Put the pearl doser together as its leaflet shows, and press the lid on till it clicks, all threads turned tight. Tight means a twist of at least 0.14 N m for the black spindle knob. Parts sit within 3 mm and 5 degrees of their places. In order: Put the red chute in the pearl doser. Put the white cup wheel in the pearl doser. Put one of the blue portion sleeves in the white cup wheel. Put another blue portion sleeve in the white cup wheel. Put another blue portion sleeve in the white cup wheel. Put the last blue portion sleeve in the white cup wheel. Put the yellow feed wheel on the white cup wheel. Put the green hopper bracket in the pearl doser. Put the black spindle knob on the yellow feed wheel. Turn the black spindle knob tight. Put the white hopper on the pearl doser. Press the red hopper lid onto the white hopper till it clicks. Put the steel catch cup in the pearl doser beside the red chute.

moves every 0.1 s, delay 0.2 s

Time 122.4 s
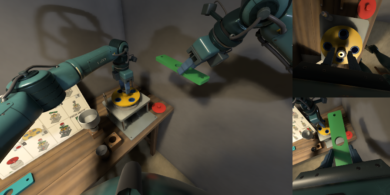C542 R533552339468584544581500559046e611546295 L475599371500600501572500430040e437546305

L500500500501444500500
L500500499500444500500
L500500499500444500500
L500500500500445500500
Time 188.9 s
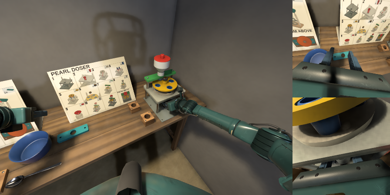C542 R532639392460554574588499548049e594586291 L395592327490570570599500514044e366541222

hold
hold
R500500501500500500513
hold
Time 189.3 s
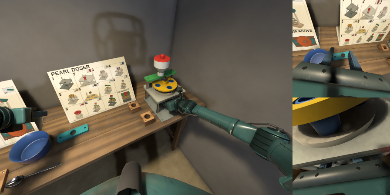C542 R532640392460554574588499548049e594586291 L395592327490570570599500514044e366541222

hold
hold
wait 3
R503499493
R507497485
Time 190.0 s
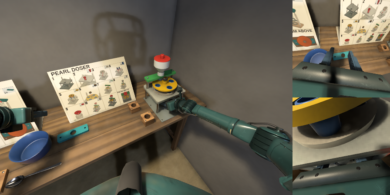C542 R532639392460554574588499548062e594586291 L395592327490570570599500514044e366541222

R513495476
R516491471
R516481471
R514468475e530485482
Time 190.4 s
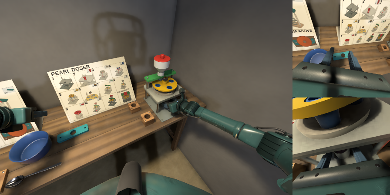C542 R535638386460554574588499548062e599587286 L395592327490570570599500514044e366541222

R511457480e529477488
R509453482e526474490
R511459478e525475486
R515470473e525477481
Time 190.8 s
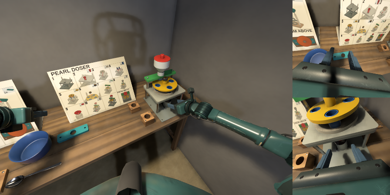C542 R541626376461554575588499547062e611582278 L395592327490570570599500514044e366541222

R514488475
R509500483
R504504492
hold
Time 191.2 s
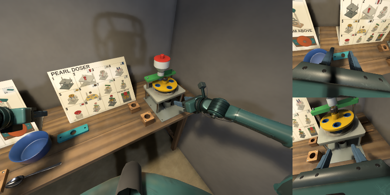C542 R547614366461554575588499547062e621573271 L395592327490570570599500514044e366541223

hold
hold
hold
hold
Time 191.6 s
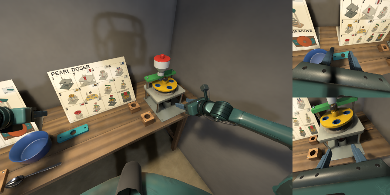C542 R548614364460554575588499547062e622572269 L395592327490570570599500514044e366541222

hold
hold
hold
hold
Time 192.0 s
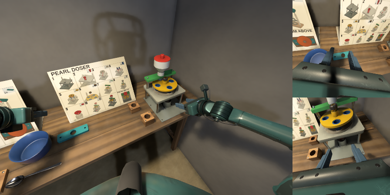C542 R548615364460554575588499547062e622572269 L395592327490570570599500514044e366541222

hold
hold
hold
hold
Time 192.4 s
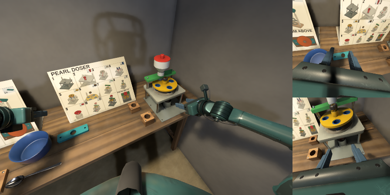C542 R548615364460554575588499547062e622572269 L395592327490570570599500514044e366541222

done
